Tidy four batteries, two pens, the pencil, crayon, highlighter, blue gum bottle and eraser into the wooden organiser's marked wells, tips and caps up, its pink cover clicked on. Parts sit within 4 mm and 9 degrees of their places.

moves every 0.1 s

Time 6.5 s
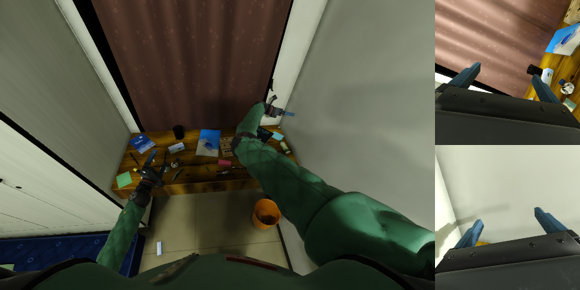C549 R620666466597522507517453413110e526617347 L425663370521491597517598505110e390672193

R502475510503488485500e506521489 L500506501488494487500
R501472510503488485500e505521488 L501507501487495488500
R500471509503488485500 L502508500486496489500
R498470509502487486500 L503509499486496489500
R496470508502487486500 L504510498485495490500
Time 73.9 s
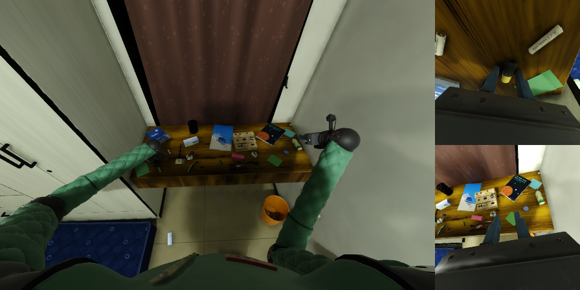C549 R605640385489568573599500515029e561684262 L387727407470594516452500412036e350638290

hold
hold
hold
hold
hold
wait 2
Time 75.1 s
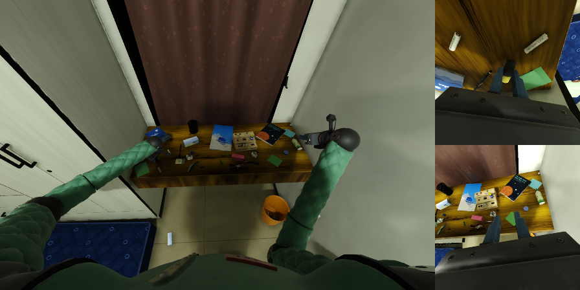C549 R605640385489568573599500515029e562684262 L393718404469594514459500409019e349636289

L540493483500484500500
L543499481500483500500
L543500481500482500500
L543500482499482500500
L541501482499483500500
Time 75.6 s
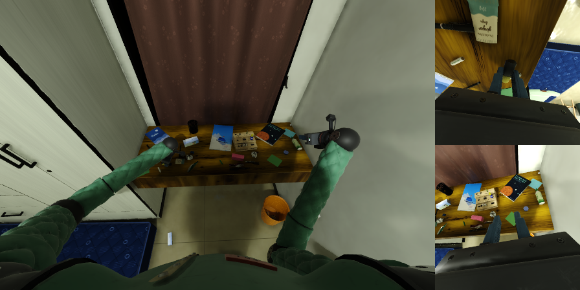C549 R605641385489568573599500515029e561684262 L416718395467594503491500400019e360646291

L534507485500486501500
L526513488500489501500
L515515493500494501500
L506515497
L500511499
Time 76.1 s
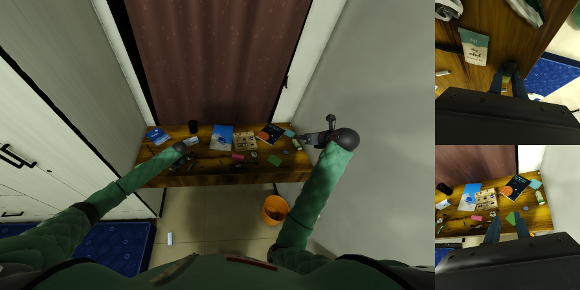C549 R605641385489568573599500515029e561684262 L424726391465594498504500400019e370653291

L500506499
hold
hold
hold
L500499499500500500510
L500499499500500500509
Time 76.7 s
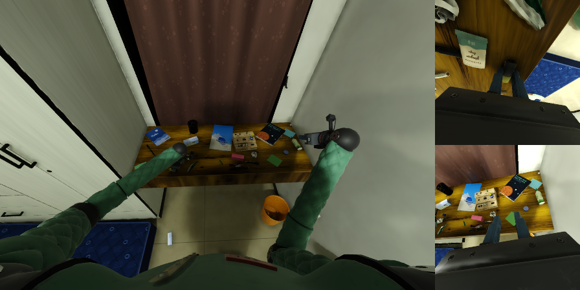C549 R605641385489568573599500515029e561684262 L425727391465594499504500400025e370654291

hold
hold
L502494500
L504487500
L506478499501500499500
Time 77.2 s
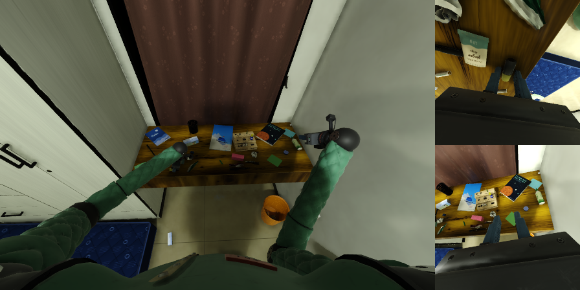C549 R605641385489568573599500515029e561684262 L425725391466594499504500400028e370653291

L506470499500500498500
L504473499500500494500
L500485499501500487500
L496495499501500482500
L495499499500500480500
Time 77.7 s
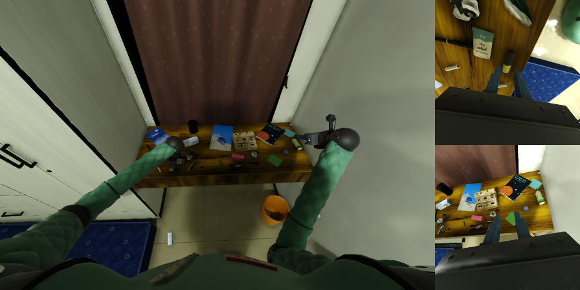C549 R605641385489568573599500515029e561684262 L426716391479598500504500400028e364652287

L495499499501500480508
L496499499501500481500
L497499499501500481500
L497498499501500481500e498505485
L496498499501500481500
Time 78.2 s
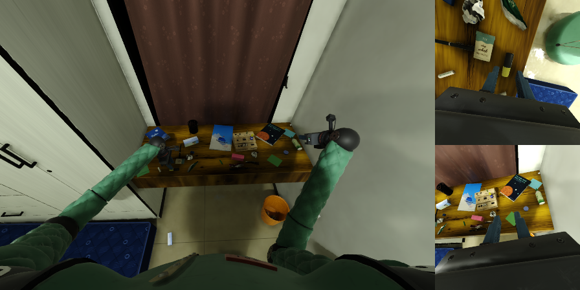C549 R605641385489568573599500515029e561684262 L424716391519598501504500400036e359653277

L496498499501500480500
L496497499501500481500
L496497499501500481500
L495498499501500481500
L496500499501500483500
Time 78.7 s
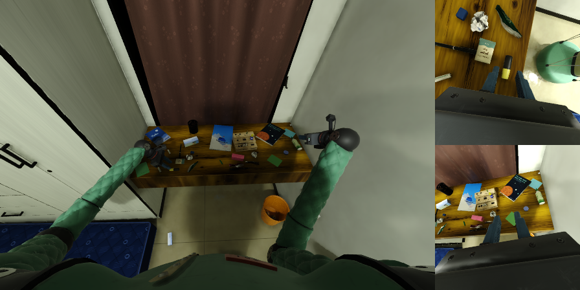C549 R605641385489568573599500515029e561684263 L421716391553585502504500400036e358655269

L498502499501500487500
L499507498500500492500
L500507499
L501502500500500499500
L501499499
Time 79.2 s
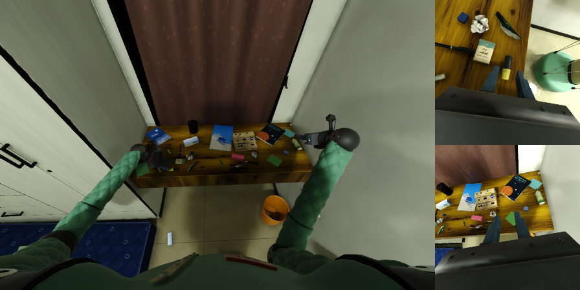C549 R605641385489568573599500515029e561684263 L420719391564577502504500400036e360657267

hold
hold
L504502500
L507507500
L510511499
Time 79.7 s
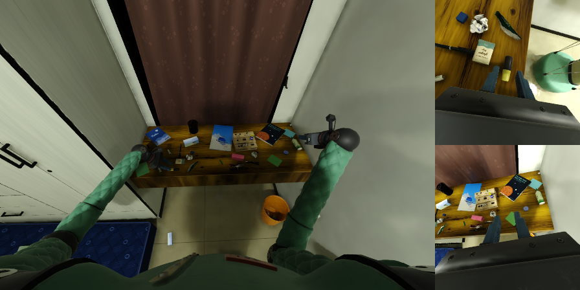C549 R605641385489568573599500515029e561684263 L422720391564577502504500400036e362658267

L510513499
L508511499
L504508499
L502505499
L501503499
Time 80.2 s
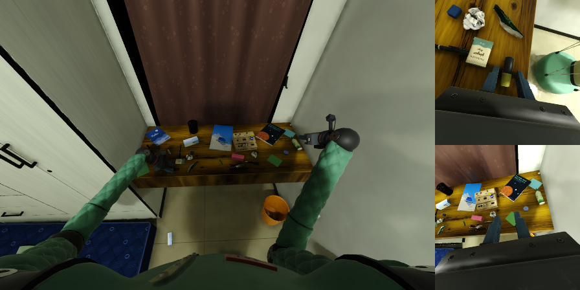C549 R605641385489568573599500515029e561684262 L424727391564577502504500400036e365660268

hold
hold
L501498499500501500464
hold
hold
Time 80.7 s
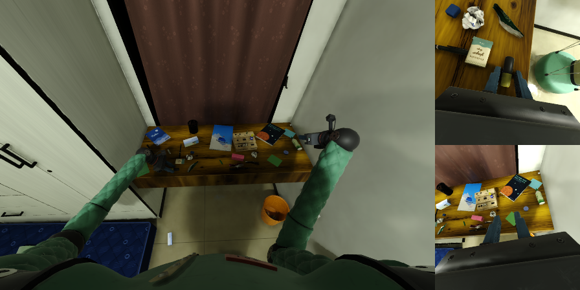C549 R605641385489568573599500515029e561684263 L425727391564577501503500400030e365660268

hold
hold
hold
L501491499
L501482499
L500471499
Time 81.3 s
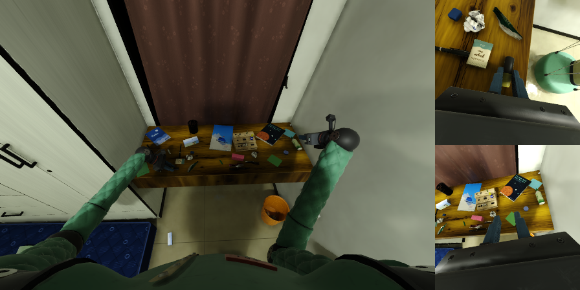C549 R605641385489568573599500515029e561684262 L425724391564577502503500400019e364659268

L501463499
L503459500501500500500
L507459502503501501500
L519468508507504503500
L531477514512506505500
